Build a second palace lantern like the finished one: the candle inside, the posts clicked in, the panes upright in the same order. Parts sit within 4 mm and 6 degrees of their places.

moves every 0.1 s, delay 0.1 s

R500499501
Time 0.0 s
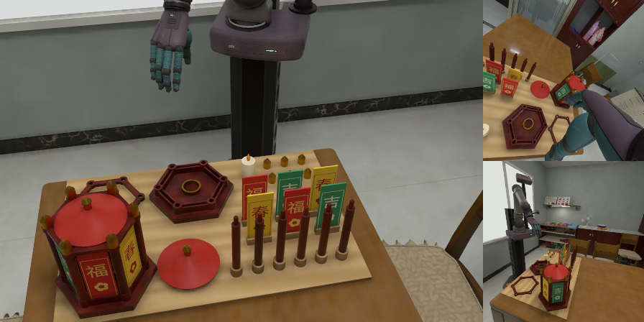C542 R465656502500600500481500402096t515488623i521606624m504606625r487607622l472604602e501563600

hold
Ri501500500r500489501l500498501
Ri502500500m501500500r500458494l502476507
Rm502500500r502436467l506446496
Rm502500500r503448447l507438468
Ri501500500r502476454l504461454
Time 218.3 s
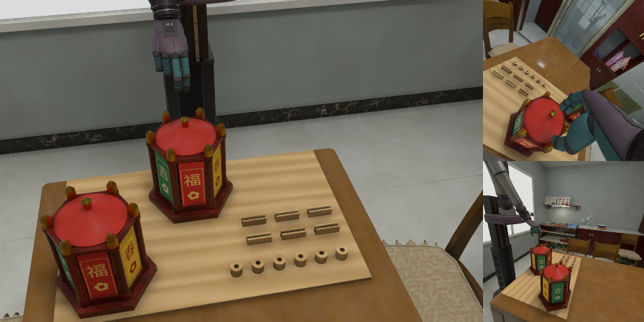C542 R464660503500600497520497402051t515514624i523580625m506580625r490540564l478539559e423531549

Rl501500501
hold
hold
hold
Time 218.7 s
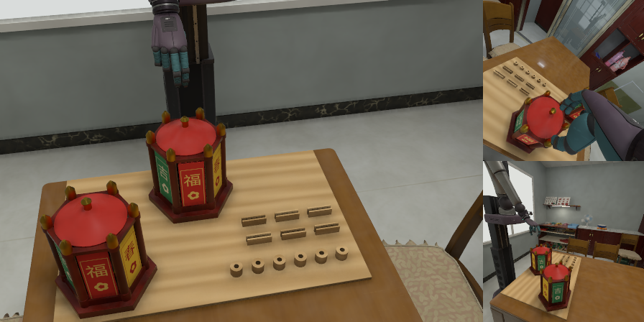C542 R464659505500600498520498402051t515514624i523580625m506580625r490540566l479539560e424528553

hold
hold
hold
hold
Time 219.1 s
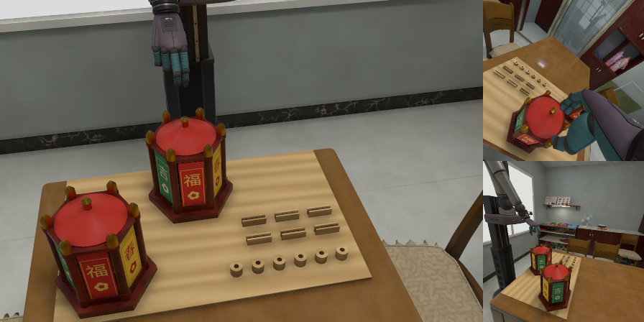C542 R464659505500600498520498402051t515514624i523580625m506580625r490540566l479539560e424528553

hold
hold
hold
hold
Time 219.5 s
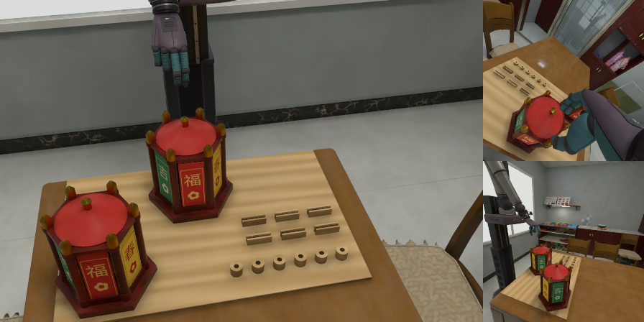C542 R464659505500600498520498402051t515514624i523580625m506580625r490540566l479539560e424528553

done
